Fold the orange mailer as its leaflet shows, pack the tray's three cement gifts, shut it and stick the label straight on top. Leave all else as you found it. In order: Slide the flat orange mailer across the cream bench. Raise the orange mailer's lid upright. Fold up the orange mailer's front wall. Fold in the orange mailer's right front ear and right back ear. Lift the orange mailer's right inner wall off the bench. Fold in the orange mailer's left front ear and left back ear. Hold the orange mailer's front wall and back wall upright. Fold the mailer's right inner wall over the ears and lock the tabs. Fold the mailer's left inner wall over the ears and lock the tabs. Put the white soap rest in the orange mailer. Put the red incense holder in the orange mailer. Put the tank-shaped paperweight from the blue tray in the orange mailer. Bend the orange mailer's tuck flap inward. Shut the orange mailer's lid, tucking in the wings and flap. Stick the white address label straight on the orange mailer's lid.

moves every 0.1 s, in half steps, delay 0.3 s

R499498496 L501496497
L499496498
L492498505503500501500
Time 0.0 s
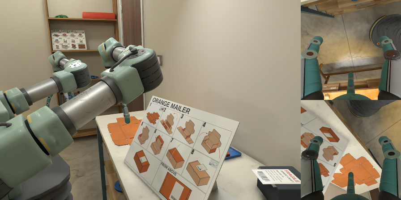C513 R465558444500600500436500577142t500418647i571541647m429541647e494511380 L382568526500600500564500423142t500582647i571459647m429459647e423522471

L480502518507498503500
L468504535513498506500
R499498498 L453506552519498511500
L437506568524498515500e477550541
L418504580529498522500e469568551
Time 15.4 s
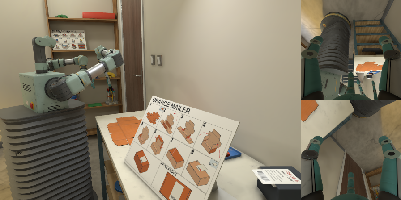C513 R410558643500600500429500571142t500418647i571541647m429541647e444511582 L361570690514591460567521571142t500582647i571459647m429459647e287525691

E397528
E432518
hold
hold
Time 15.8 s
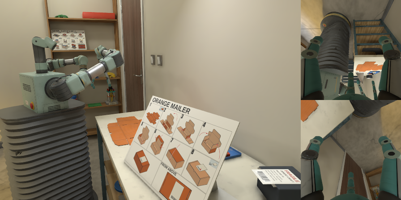C513 R410558643500600500429500571142t500418647i571541647m429541647e444511582 L361570690514591460567521571142t500582647i571459647m429459647e287525691

hold
hold
hold
hold
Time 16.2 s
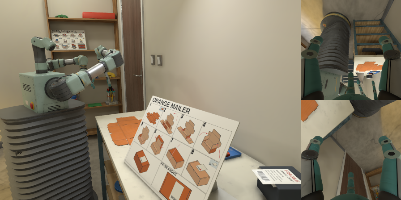C513 R410558643500600500429500571142t500418647i571541647m429541647e444511582 L361570690514591460567521571142t500582647i571459647m429459647e287525691

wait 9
R501498492t500501500i499500500m501500500 L503498494t500499500i499500500m501501500
R513500474500494500500t500509500i492496500m508496500 L515498478t500491500i492505500m508505500
R528502450500486502500t500512500i490494500m510494500 L533502458t500488500i490506500m510506500
R549504420502476504500t500511500i491494500m509494500 L556504431t500489500i490506500m510505500
R564506394502470504500t500508499i491495499m509495499 L574508412t500492500i491505500m509505500
R572508378502466504500t500506500i491495500m509495500 L585508399t500494500i490506500m510505500
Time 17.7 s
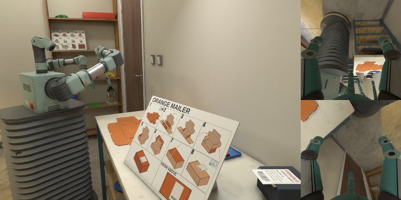C513 R411558642500600500429500570142t500421647i568540647m432540647e445511582 L362570690514591460567521571142t500579647i568460647m432461647e287525691

R573510374502464504500t500505500i491495500m509495500 L586508395t500495500i490506500m510506500
R571510375501464506500t500506500i490494500m510494500 L586508395t500495500i491505500m509506500
R571508375501464506500t500507500i490494500m510494500 L586508395t500493500i490506500m510506500e593496499
R573508374500464504500t500508500i490494500m510494500 L586510395t500492500i490506500m510506500e598494494
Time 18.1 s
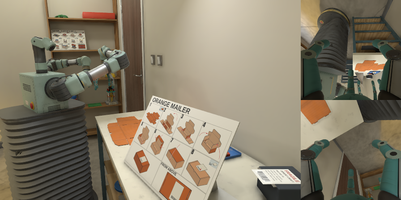C513 R420560627498600501419498558113t500434647i555532647m445532647e456513566 L373571677513591460567521571114t500566647i556468647m445468647e295525692

R573510374500464504500t500508500i490494498m510494498 L586510395t500492500i496502500m504502500
R573510374500464504500t500508500i490494494m510494494 L586510395t500492500i496502500m504502500
R573508374502464504500t500508500i490494490m510494490 L586510395t500492500
R573510374502464504500t500508500i490494488m510494488 L586510397t500501499i496502499m504502499
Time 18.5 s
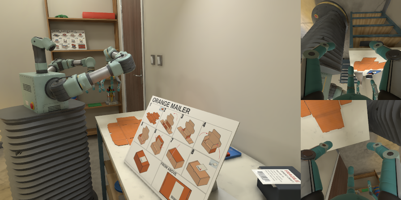C513 R433562607495600501408495540090t500442647i544525647m456525647e465516543 L387573660513591460567521571090t500558647i544475647m456475647e310524692

R574510376500464504500t500512494i496498494m504498494 L586510397t500490498i483510496m517510496
R574512380500464504500t500512490i497498495m503498495 L584510397t500498500i498501500m502501500
R576514382498464504500t500511488 L584508397500502498500t500486499i489506498m511506498
R579516384498464504500t500509495i496498497m504498497 L584510397t500500501i508495502m492495502
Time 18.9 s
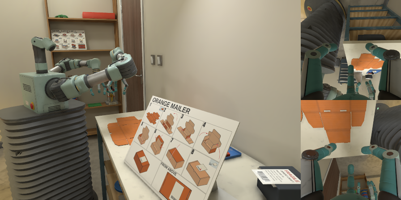C513 R446563586492600502402492520062t500452647i530517637m470517637e468520519 L402575642513591460567521571079t500550647i540477647m460477647e328524689

R579518384498462504500t500509500i489494494m511494494 L584510397i507496501m493496501
R581518385498462504500t500498502i500500501m500500501 L585510399
R581520387498462504500t500499496i503502502m497502502 L585510399
R581520387498462504500t500498497 L583510399
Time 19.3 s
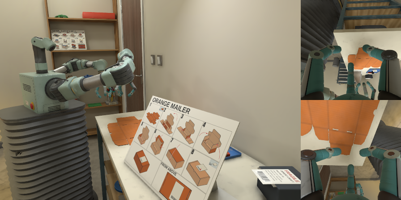C513 R459566566489599500401489500047t500467635i527515632m473515632e465525498 L417577625513591460568521571059t500541646i531482645m469482645e347524681

R581520387498462504500t500501497 L582510397
R581520385498462504500t500500499 L582510397
R579518390498464504500 L583514399
R569516403498468502500 L577524402
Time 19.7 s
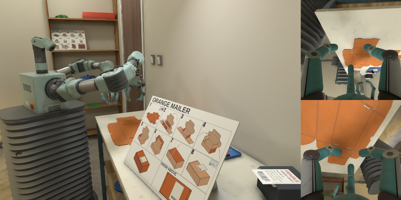C513 R473570546486599497403486479045t500468634i526515633m474515633e460531484 L432579608513591460568521570074t500545647i539477647m461477647e364525669

R555512423498474500500 L573538405
R532506452498484500500 L565554407
L558566412
L547564426
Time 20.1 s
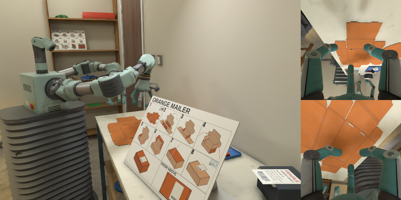C513 R487574528484599494410483460047t500468633i527516633m473516633e456535476 L446582591513591460568521570074t500545647i539477647m461477647e379528653

L537552441
L522532465
L508514483
hold
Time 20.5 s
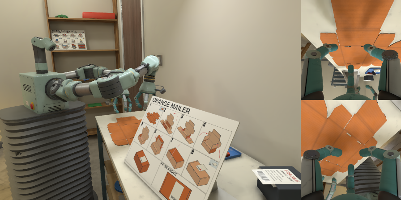C513 R491575522484598493413482454047t500468633i527516633m473516633e456535475 L457593576513591460568522570074t500545647i539477647m461477647e389535637

hold
hold
R498496498
hold
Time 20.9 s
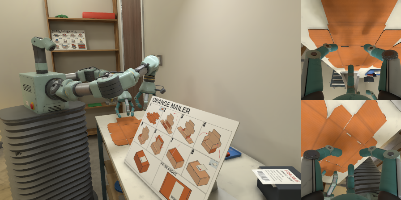C513 R491575522484598492413482454047t500468633i527516633m473516633e456535475 L460597572513591460568521571074t500545647i539477647m461477647e391539631

hold
L494496503
hold
L494496503
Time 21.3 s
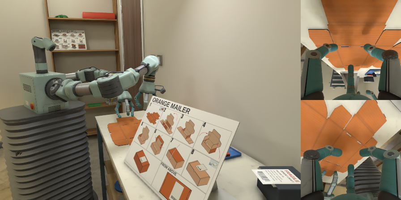C513 R491575522484598492413482454047t500468633i527516633m473516633e456535475 L460597572513591460568521571074t500545647i539477647m461477647e391539631

hold
hold
L494508501
L494518501
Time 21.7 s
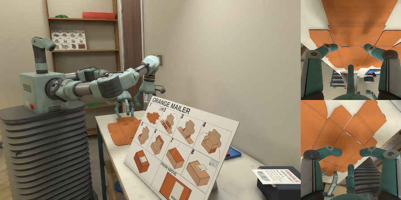C513 R491575522484598492413482454047t500468633i527516633m473516633e456535475 L460597572513591460568521571074t500545647i539477647m461477647e391538632

L494532501500502500500
R496496502 L494538501
R496500517 L494538501
R496502537 L494532501
R495504561 L496522500
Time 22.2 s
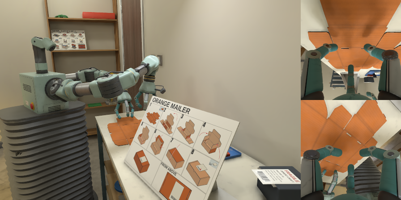C513 R491575522484598492413482454047t500468633i527516633m473516633e456535475 L460600572513591460568521570074t500545647i539477647m461477647e391540632

R494506581e526472551 L494516503
R493510593500502500500 L487512506t500501500
R494512597 L477512513t500502500
R494512599500504500500 L464512522498502502500i502501501
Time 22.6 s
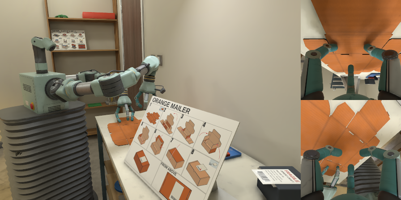C513 R491576527484598492413482454047t500468633i527516633m473516633e457534478 L460605572513591460568521570074t500545647i539477647m461477647e391544632

R494510599 L453510530i505501501
R494510599 L446510537498504504500t500503501
R496512599502502498500 L444510537t500504501i508500501
R500516597 L444510537500504504500i509500501
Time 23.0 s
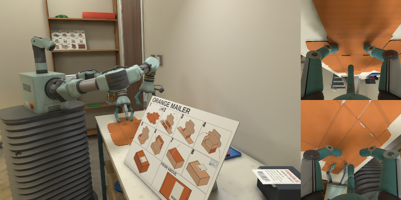C513 R491578542484598492413482455047t500468633i527516633m473516633e462529489 L458605573514591460569520569071t500544646i535477646m461477647e390543636

R505520592502504500500 L446510535500504504500t500505501i506500500
R511526589 L446510535i502499500
R515532587500504500500 L444510537498504504500
R520538584 L444510537t500504501
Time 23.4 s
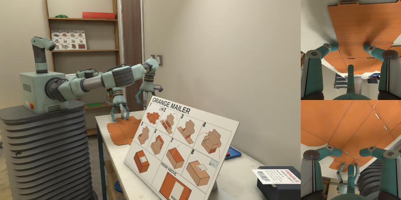C513 R491580559484598492412482456047t500468633i527516633m473516633e467528502 L450605579513590460571520568074t500544646i539478647m461477647e386542645

R524542584 L444510537499504506500t500504501
R526544581 L450510532
R528544581500502498500 L459510527499502506500
R528544581 L472510517
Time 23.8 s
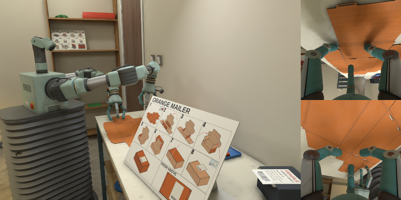C513 R493586574484598492411482458047t500468633i527516633m473516633e470529516 L442605585513590459573519565075t500546646i540477647m461477647e381541654

R528544579502504498500 L481510510t500503501
R523538570 Li501500500
R519530554
R510516533
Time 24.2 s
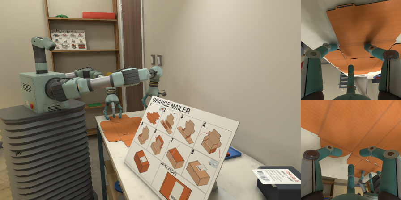C513 R498593588484598492411482459047t500468633i527516633m473516633e471533532 L436605589512591459575519564076t500546646i540477647m461477647e377540659

Lt500502501
R498500504500500500500 Li500500499
R496498500 Li499500500
hold
